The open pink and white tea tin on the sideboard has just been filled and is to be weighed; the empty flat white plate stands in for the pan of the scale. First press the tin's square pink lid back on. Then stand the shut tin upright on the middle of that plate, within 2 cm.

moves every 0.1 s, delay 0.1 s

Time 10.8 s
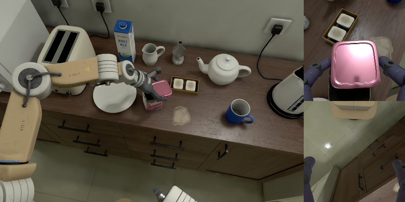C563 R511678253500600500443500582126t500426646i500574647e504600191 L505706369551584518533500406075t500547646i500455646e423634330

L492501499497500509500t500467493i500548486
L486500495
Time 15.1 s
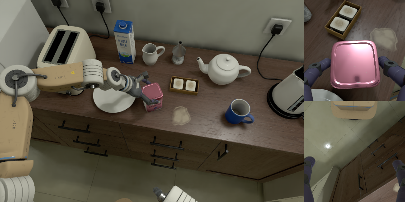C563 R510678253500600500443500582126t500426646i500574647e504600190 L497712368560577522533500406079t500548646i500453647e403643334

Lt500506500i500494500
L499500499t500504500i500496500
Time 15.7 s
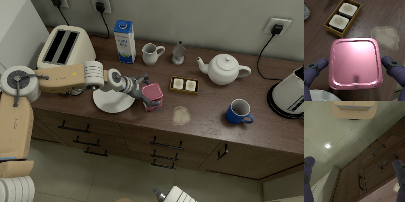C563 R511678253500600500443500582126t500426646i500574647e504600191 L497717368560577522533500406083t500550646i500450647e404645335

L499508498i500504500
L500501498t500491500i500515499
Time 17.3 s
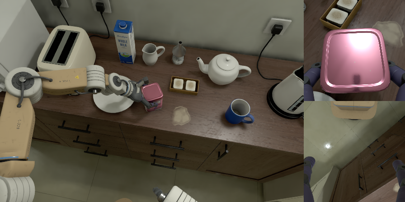C563 R511678253500600500443500582126t500426646i500574647e504600191 L497721368560577522533500406067t500543646i500459646e405647335

hold
L498486498
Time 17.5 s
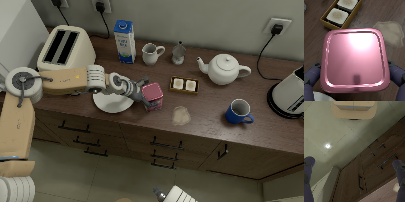C563 R510678253500600500443500582126t500426646i500574647e504600190 L497721368560577522533500406067t500543646i500459646e405647335

L495475499500498500500
L483471502500494500500
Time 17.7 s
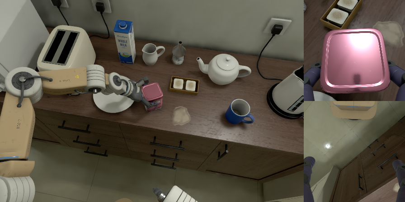C563 R511678253500600500443500582126t500426646i500574647e504600190 L496718368560577522534500406067t500543646i500459646e403645335

L468477505500489500500
L457485508500486500500
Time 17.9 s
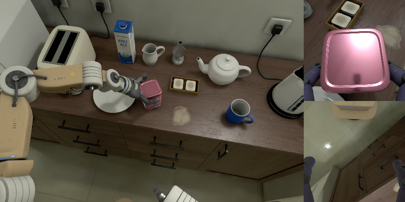C563 R511678253500600500443500582126t500426646i500574647e504600190 L489711370558577527542500409067t500543646i500459646e397644334

L452494510500484500500
L450498511500482500500
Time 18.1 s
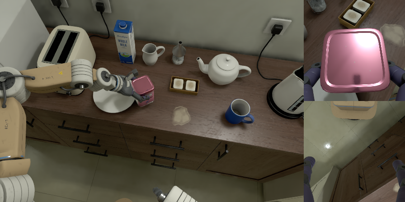C563 R510678253500600500443500582126t500426646i500574647e504600190 L482710372556577532549500413067t500543646i500459646e389646333

L451499510500482500500
L454500509500484500500
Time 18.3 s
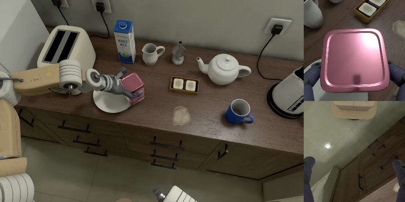C563 R510678253500600500443500582126t500426646i500574647e504600190 L471711374551577539560500420067t500543646i500459646e381650331

L460500508500486501500
L469499506500489501500
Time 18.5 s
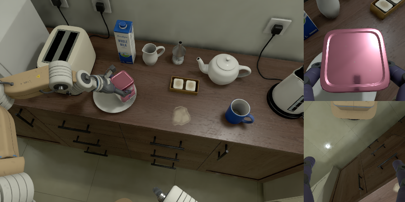C563 R510678253500600500443500582126t500426646i500574647e504600190 L461711377547577544569500427067t500543646i500459646e376653329

L477498504501492500500
L487498501501495500500
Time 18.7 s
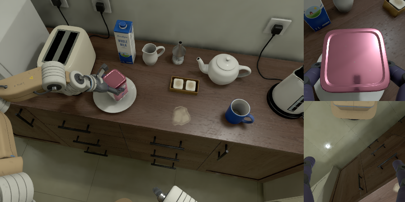C563 R511678253500600500443500582126t500426646i500574647e504600190 L454712378543577548575500433067t500543646i500459646e373655327

hold
L499498499
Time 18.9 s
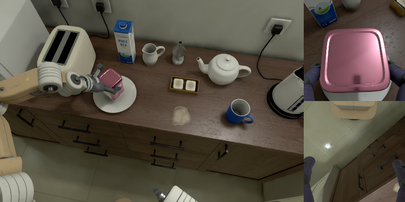C563 R510678253500600500443500582126t500426646i500574647e504600190 L453711379542576549576500435067t500543646i500459646e373655327

hold
hold
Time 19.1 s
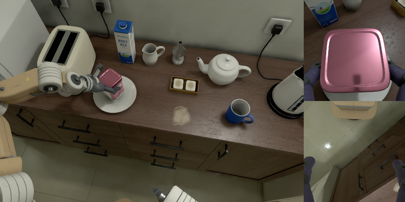C563 R511678253500600500443500582126t500426646i500574647e504600190 L453712379542576549576500435067t500543646i500459646e373655327

L500505498
L500514498
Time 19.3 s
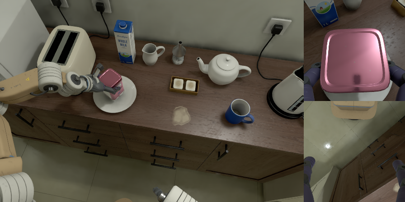C563 R510678253500600500443500582126t500426646i500574647e504600190 L453713379542576549576500435067t500543646i500459646e373655327

L499516498
L499513498
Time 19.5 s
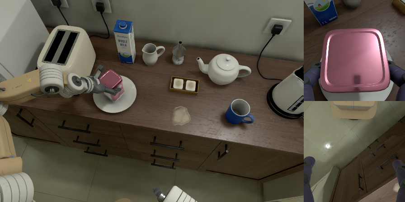C563 R510678253500600500443500582126t500426646i500574647e504600190 L453716379542577549576501435067t500543646i500459646e373656327

L500505498
hold
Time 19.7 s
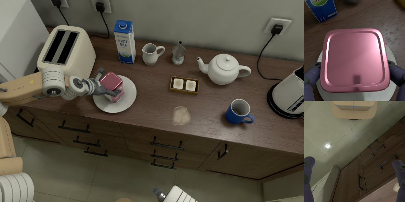C563 R510678253500600500443500582126t500426646i500574647e504600190 L453719379542576549576500435067t500543646i500459646e373656327

L499498498
hold
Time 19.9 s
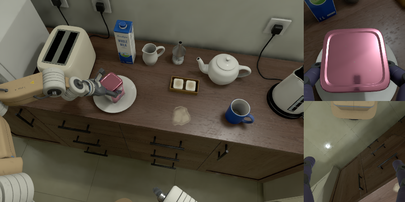C563 R511678253500600500443500582126t500426646i500574647e504600190 L453719379542576549576500435067t500543646i500459646e373656327

L499499499t500482498i500528495
Lt500494499i500510499
Lt500501500i500499500
Lt500503500i500497500
Lt500504500i500495500
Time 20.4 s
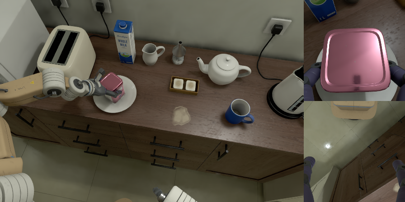C563 R511678253500600500443500582126t500426646i500574647e504600191 L453719379542576549576500435072t500546646i500457646e373656327

L500498498t500506500i500492500
Lt500504500i500494500
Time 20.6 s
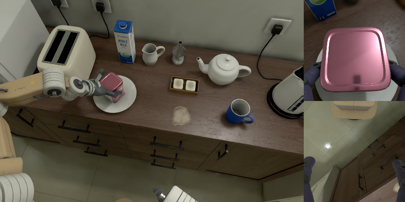C563 R510678253500600500443500582126t500426646i500574647e504600191 L453720379542576549576500435078t500549646i500454647e373656327

hold
L500496498t500504500i500495500
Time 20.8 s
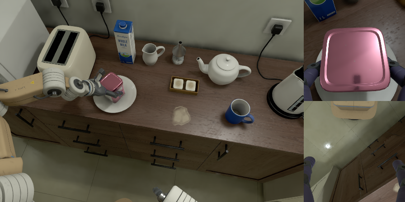C563 R510678253500600500443500582126t500426646i500574647e504600191 L453719379542576549576500435083t500551646i500451647e373656327

L499488497t500508500i500491500
L497478496
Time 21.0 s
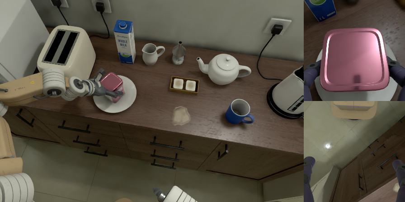C563 R511678253500600500443500582126t500426646i500574647e504600191 L453718379542576549576500435091t500554646i500447647e372656327

L497469496
L497463495
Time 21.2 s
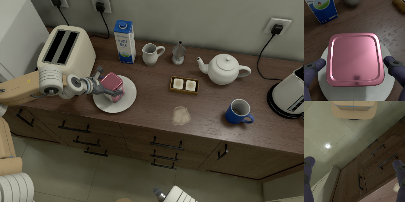C563 R510678253500600500443500582126t500426646i500574647e504600191 L452712378542576549576500435099t500558646i500443647e372656326

L497460494
L496460494
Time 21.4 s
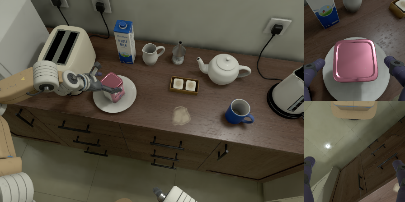C563 R511678253500600500443500582126t500426646i500574647e504600191 L452703377542576549576500435099t500558646i500442647e372655326

L497465495
L498471496
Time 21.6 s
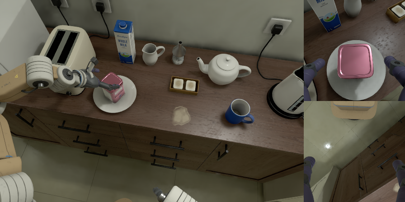C563 R510678253500600500443500582126t500426646i500574647e504600191 L451696376542576549576500435100t500558646i500442647e373653327

L499482497
L499493498
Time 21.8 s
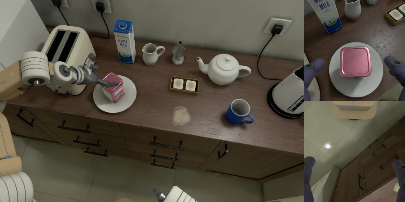C563 R511678253500600500443500582126t500426646i500574647e504600191 L451692376542576549576500435100t500558646i500442647e373652327

hold
hold
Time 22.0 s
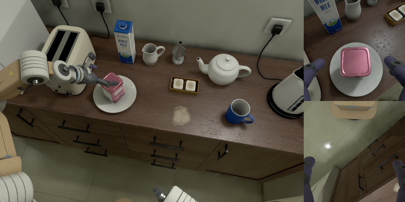C563 R510678253500600500443500582126t500426646i500574647e504600191 L450692376542576549576500435100t500558646i500442647e373652327

hold
hold
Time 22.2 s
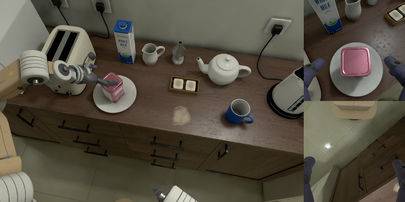C563 R510678253500600500443500582126t500426646i500574647e504600191 L450692376542576549576500435100t500558646i500442647e373652327

hold
hold
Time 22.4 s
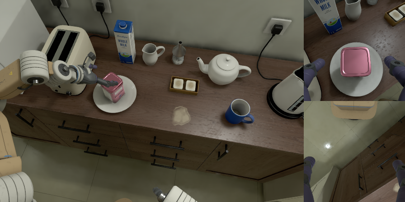C563 R510678253500600500443500582126t500426646i500574647e504600191 L450692376542576549576500435100t500558646i500442647e373652327

hold
hold
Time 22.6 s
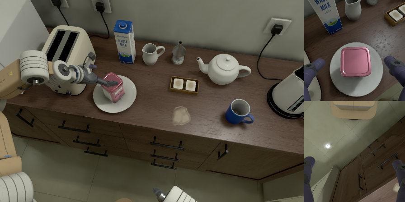C563 R510678253500600500443500582126t500426646i500574647e504600191 L450692376542576549576500435100t500558646i500442647e373652327

done
